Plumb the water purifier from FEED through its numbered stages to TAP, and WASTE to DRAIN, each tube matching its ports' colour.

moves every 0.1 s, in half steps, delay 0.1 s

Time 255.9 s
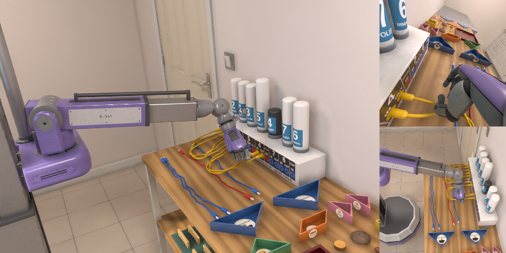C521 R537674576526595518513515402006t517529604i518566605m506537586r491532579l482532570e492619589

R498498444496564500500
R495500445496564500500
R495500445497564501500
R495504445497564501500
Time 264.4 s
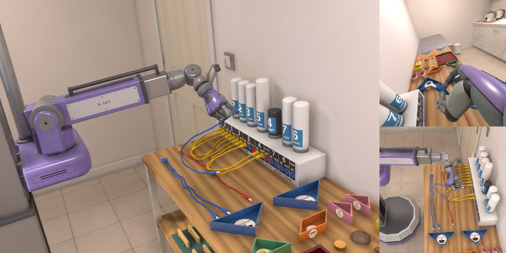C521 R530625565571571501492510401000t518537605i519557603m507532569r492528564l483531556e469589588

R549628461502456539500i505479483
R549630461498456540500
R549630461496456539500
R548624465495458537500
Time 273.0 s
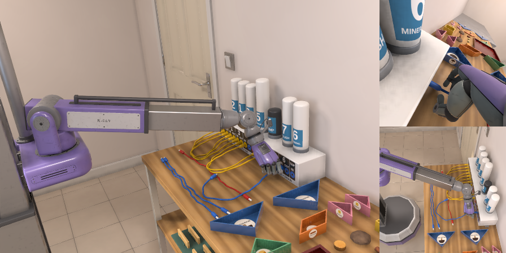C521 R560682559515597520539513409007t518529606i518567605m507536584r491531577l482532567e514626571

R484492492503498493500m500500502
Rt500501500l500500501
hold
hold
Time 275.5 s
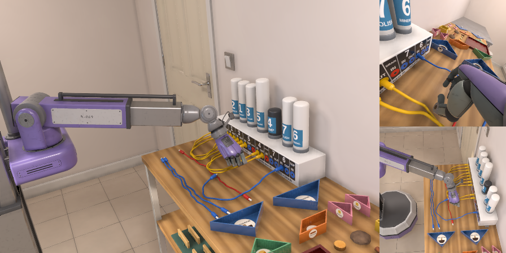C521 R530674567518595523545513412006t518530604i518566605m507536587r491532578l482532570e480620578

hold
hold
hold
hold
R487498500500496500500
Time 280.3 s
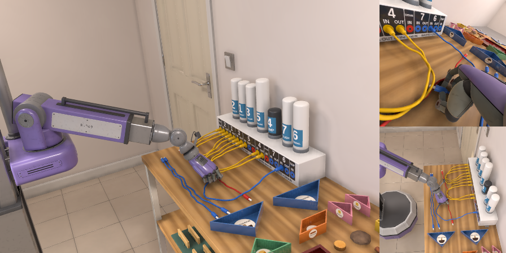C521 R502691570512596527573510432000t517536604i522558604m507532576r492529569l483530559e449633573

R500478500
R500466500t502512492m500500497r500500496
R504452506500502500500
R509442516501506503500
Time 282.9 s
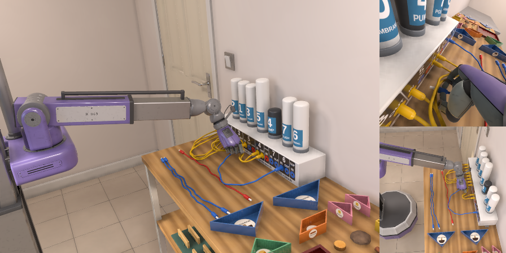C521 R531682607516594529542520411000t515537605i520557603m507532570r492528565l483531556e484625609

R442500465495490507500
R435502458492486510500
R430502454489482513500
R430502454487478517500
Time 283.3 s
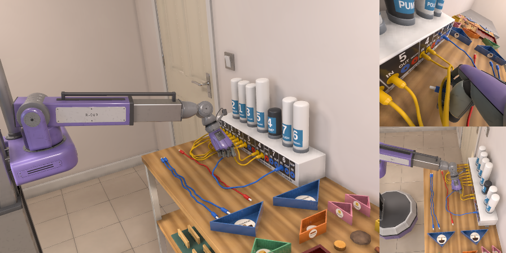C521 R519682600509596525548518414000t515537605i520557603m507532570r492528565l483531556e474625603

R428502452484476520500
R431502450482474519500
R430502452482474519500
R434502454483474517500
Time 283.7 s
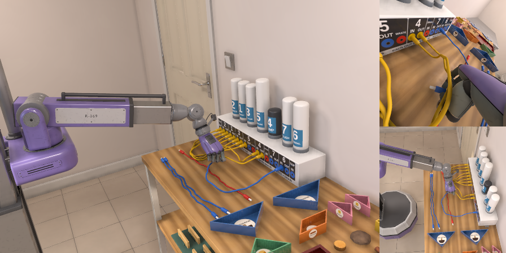C521 R505683590493599515560516422000t515537605i520557603m507532570r492528565l483531556e464624597

R438502455484474515500
R442500457485476511500
R448500463488480510500
R456498470490484509500
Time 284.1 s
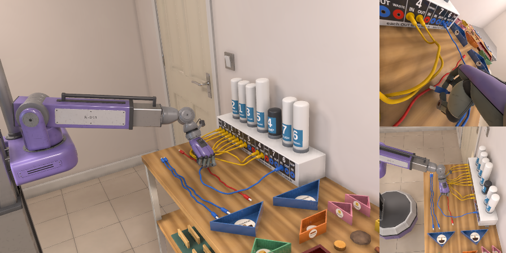C521 R494683583484599505569514429000t515537605i520557603m507532570r492528565l483531556e457624593

R470500478493488506500
R480500486495492502500
R490500492497496501500t506525480i505479483m500500499r500500498l501500500
Rt505521484i504482487m500499498r500500497l501500498
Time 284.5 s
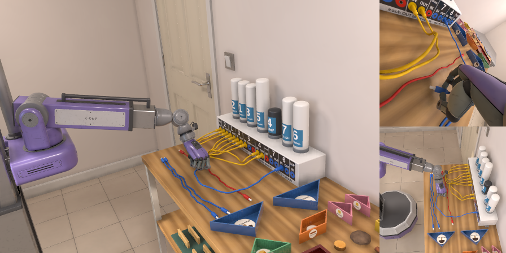C521 R489683579481598499574514434000t515537605i520557603m507532570r492528565l483531556e451624591

R499498497499500502500t505517488i503485490
Rt505514490i503487492m500500499
Rl500500501
hold
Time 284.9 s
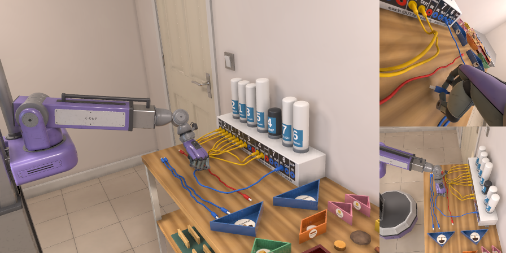C521 R488683578480598499574514434000t516536606i519557603m507532568r492528563l483531554e451624591

hold
R500498500501500498500
R500490500503502497500t502515489m500501501r500501500l501500502
R500480500508506495500
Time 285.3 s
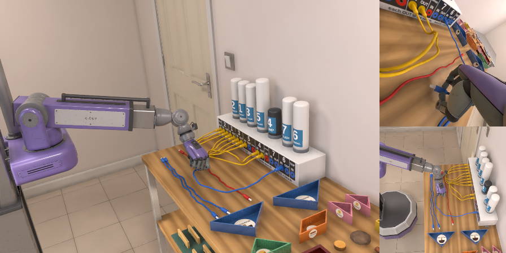C521 R489683579481598499574514434000t516536605i519557603m507532569r492528563l483531555e451624590

R501462503515512489500
R506446507522516482500
R521436519526522478500
R540436530528528476500
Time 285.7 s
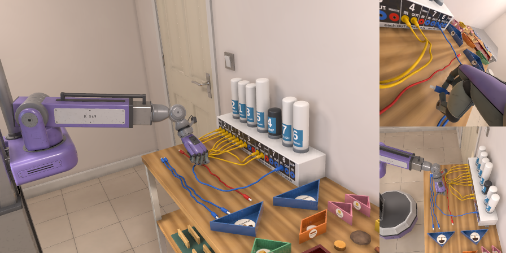C521 R491674581491599513569515429000t516536605i519557603m507533570r492529564l483531556e449617588

R563446547526532478500
R582460561524534481500t503516489i503485490
R593484570518534486500t504519487i504483488
R598506569513532488500t504522484i504481485
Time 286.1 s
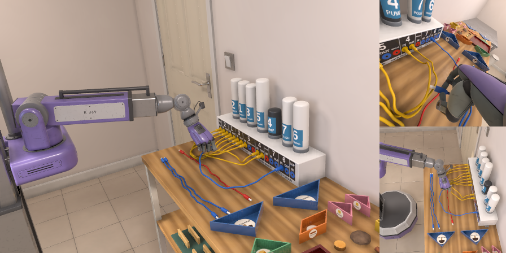C521 R505666592508596528554519418000t515536605i519557603m507533570r492529564l483531556e459611594

R595530566507526492500t505524482i505479483
R588546557504520495500t505526479i505478480
R577554546503514497500t507528476i506477478
R566550536501508498500
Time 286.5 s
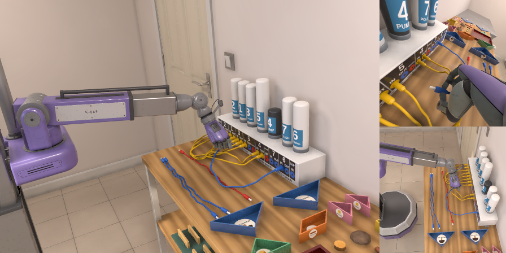C521 R523674603516594530542521412000t514536605i520556603m507533570r492529564l483531556e476618605

R554542527501504498500
R543530521
R529520513t506525480i505479482
R516512508t505521484i504482486m500499498r499499497l500500499
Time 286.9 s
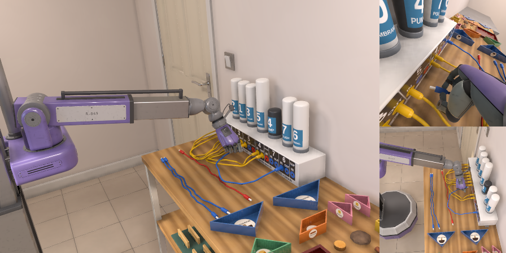C521 R532681608517594529541521411000t515536605i519557603m507533570r492529564l483531556e485625610

R507506503t504517488i503485490
Rt504514490i503487492m500499499r500500498
Rl501500501
hold
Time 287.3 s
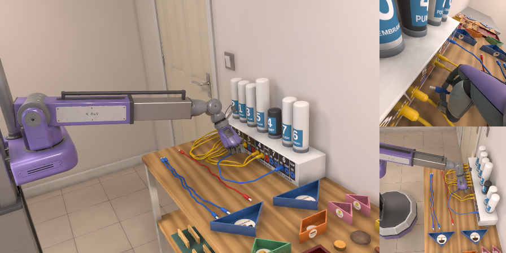C521 R533682608517594530541521411000t515536606i519557603m507532568r492528562l483531555e486626611

Ri503487491m500501501r499500500l501500502
hold
hold
R499496497
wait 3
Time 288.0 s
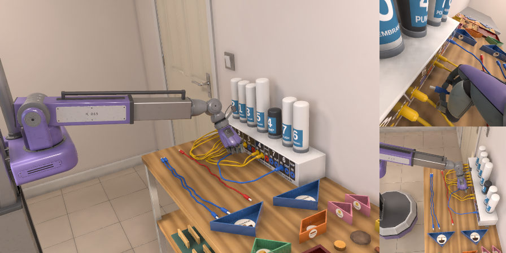C521 R533682608517594530541521411000t515536606i519557603m507532569r492528563l483531556e486625610

R507500498500510500500
R517502500501520498500
R521502506501524496500
R518500509501520496500
R514498509501512498500
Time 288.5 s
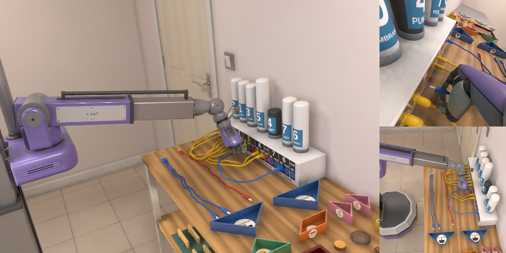C521 R537682609522594528530521407000t515536606i519557603m507532569r492528563l483531556e490626614

R511498506
R509498505
R507498503
R506498502
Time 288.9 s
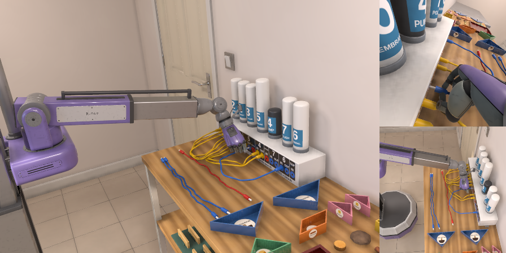C521 R539682610523593527527521406000t515536606i519557603m507532569r492528563l483531556e493626615

hold
Rt505518487i504485489
Rt505521485i504483487
Rt506523482i505481485
R502498501t506526478i505478481
R506498502t507528476i506477479
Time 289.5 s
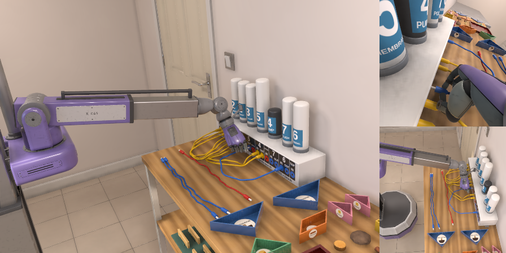C521 R539682610523593527527521406000t515536605i519557603m507532569r492528563l483531556e493626615

R509498505500502500500
R511498506
R509498505500504500500t504516490i503486491l500500501
Rt501500500i500499500r501500500l501500500
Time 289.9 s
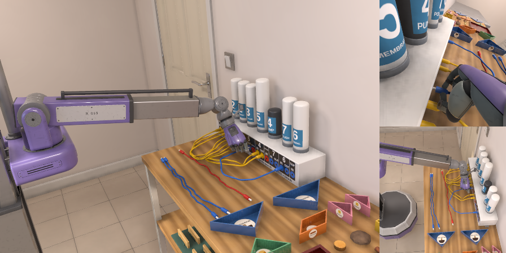C521 R540682611523593527526521406000t514537605i519557603m507532569r492528563l483531556e494626616

Rt501499500i500501500r501500500l501500500
Rt501498499r499500500l501500500
Rt501498499r499500500
Ri500500499
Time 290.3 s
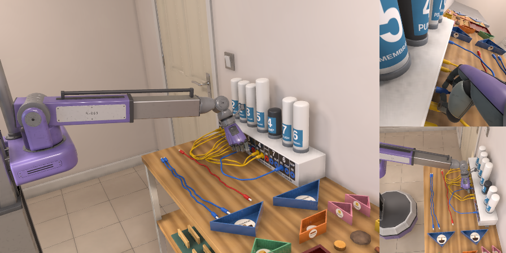C521 R541682611523593527525521405000t513535605i519559604m507532569r492528564l483531555e495626616

Rt502494501i500504500m500500501l500500501
Rt503492500i499506501m500501508r500501505l500499505
Rt505492500i499506501m500502509r500501506l500500508
R501504503t505493501i499502501m500502509r499503507l500501511
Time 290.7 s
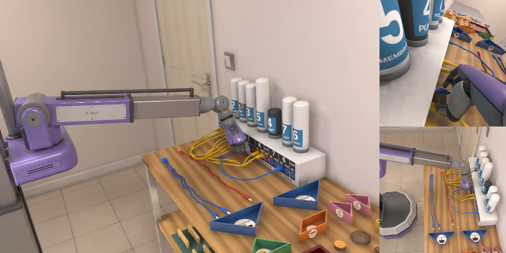C521 R541681611523593527525521406002t515531603i519564604m507533574r492529566l483530558e495626616

R497504501497494503500t505496501m499503509r499502508
R491504496493484508500t503497500m499502505r499501507
R483502494487476512500t502498500r500500504
R481502493486472514500t499499500m500501503r500500502l500501502
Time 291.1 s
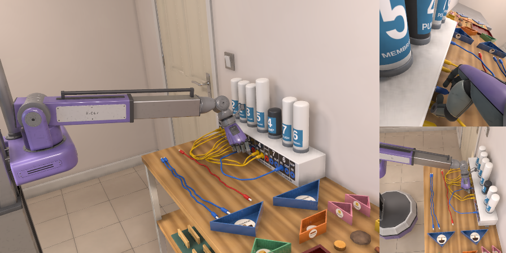C521 R540682611519595526530520407008t521527603i518565605m506536583r491531576l482531567e495626616

R483502494487476512500t498500501l500501502
Rt497501501l500501502
Rt497502500m500500502l500501502
Rt498503501
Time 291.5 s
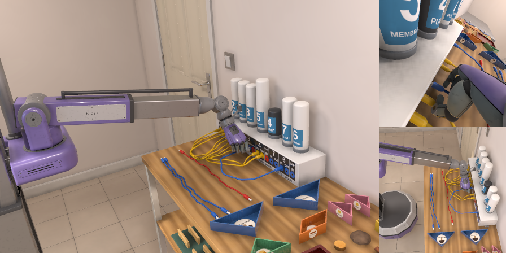C521 R537682610509597521541516410008t519527604i518565605m506536585r491531578l482532569e494625616

Rt499503500i501497499l500500502
Rt500505500i501495499
hold
Rt500504500i500496499
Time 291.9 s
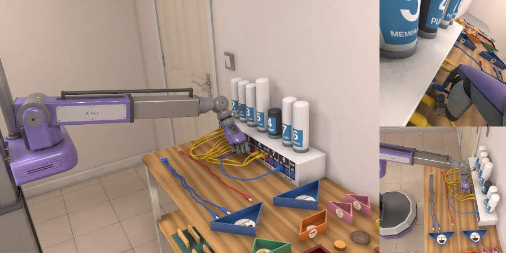C521 R537682610509597521541515410001t518532604i519561604m506536587r491531578l482532570e494626616

Ri501496499
Rt500502500i501496499
Rt500503500i501496499
Rt500504500i499501500
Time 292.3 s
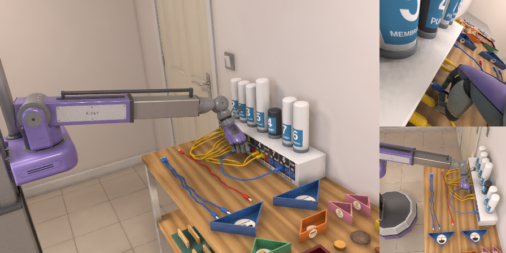C521 R537682610510597521541515410000t518535604i520558604m506536587r491531578l482532570e494626616

Rt501508496i501493496m500500498r500500498l501500499
Rt502516489i503484489m500498496r500499496l501499497
Rt503522482i505478481m500498496l501499496
Rt504524482i506478481m500498496r500499496l502499496
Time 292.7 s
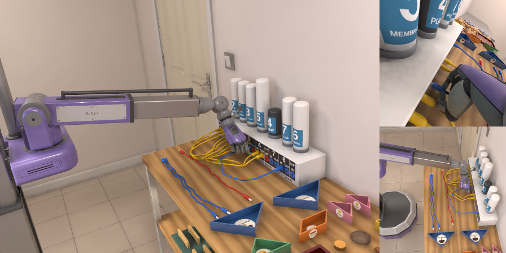C521 R537682610510597521541515410000t518537604i520555602m506535583r491530576l482531567e494626616

R504498501t504527479i506477479m500498496r500499496l502500496
R511498506500502500500m500499496r500499496l501500496
R515498510500506500500t504527478m500499496r500499496l501499496
R520500516500510500500m500499496r500499496l500499496
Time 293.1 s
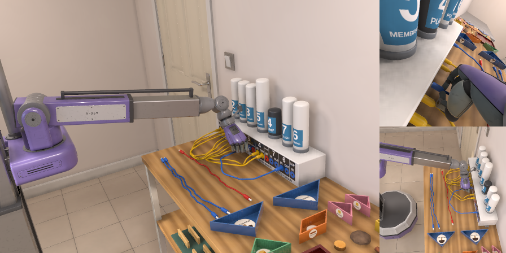C521 R538682610510597521539515409000t517538605i520555602m507533579r491529572l484531562e495626616

R521500517500512500500t505526477m500499496r500499496l500500496
R521502519500512500500m500499496r500499496
R518504515500508500500m500499496r500499496
Rm500500496r500500496l500500498
